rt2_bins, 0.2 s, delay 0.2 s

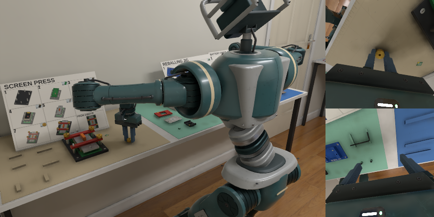R 417 -418 139, -1 1 -100, 0 -100 -1, 110. L 395 276 17, -1 0 -100, 86 51 0, 24. Base. Camera -516 714 564, 77 -52 -37, -57 -82 -2

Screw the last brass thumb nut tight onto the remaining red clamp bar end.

0 128 128 128 128 128 128 0 129 131 156 128 128 140 254 128 128 128
